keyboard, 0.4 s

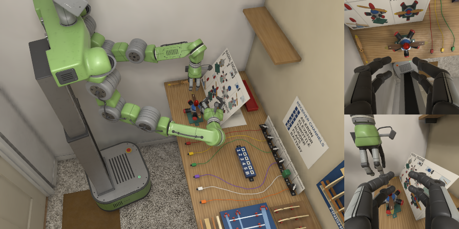R 198 1064 863, 8 19 98, 100 4 -9, 30, tips 18 -23 147, 18 23 147, -18 23 147, -18 -23 147. L 107 1091 1000, -1 100 0, 4 0 -100, 44, tips 18 30 147, 18 -30 147, -18 -30 147, -18 30 147. Base. Camera 2195, -1 81 59, 100 1 0

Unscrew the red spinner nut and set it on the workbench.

R> a41 f53 s41 k13 q12 l3 L> d21 r1 s13 e6
